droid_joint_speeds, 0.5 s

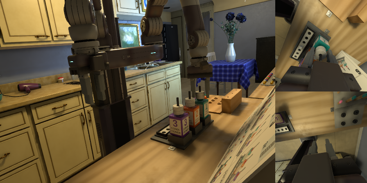R joints 40 13 36 114 0 18 -41, 285 -374 228, -1 1 -100, 1 -100 -1, 30. L joints -22 34 39 93 -1 14 138, 391 59 135, 1 0 -100, 90 44 1, 43. Torso joints 882. Base. Camera 715 -634 347, -69 69 -23, 72 68 -11

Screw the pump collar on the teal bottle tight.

[0.00, 0.00, 0.00, 0.00, 0.00, 0.00, 0.00, 0.68, 0.00, -0.01, 0.02, -0.01, -0.02, 0.00, 0.76, 0.66, 0.000, 0.000, 0.000, 0.000]
